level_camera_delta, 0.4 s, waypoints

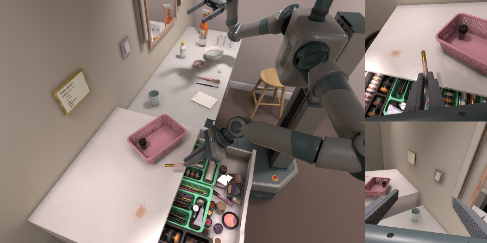R 77 483 1214, -80 28 -53, -55 0 83, 128. L 21 727 433, -67 74 -8, -3 8 100, 10. Camera 949, 0 75 66, 100 0 0

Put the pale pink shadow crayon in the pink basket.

R500500500500500500500 L422498623507439502499
